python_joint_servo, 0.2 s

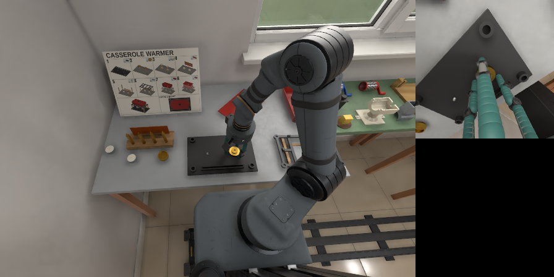R joints 53 -87 24 136 -6 23 28, 369 19 824, 0 0 -100, 0 -100 0, 56. Torso joints 701. Base. Head -4 58. Camera 9 164 1520, 53 -4 -85, -7 -100 0
arm.servo_j([0.933, -1.525, 0.418, 2.379, -0.100, 0.401, 0.487])
arm.gripper.move(0.056)
torso.move(0.701)
base.move(0.000, 0.000, 0.000)
head.move(-0.071, 1.013)

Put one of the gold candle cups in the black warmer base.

arm.servo_j([0.927, -1.520, 0.404, 2.381, -0.105, 0.415, 0.428])
arm.gripper.move(0.038)
head.move(-0.072, 1.013)
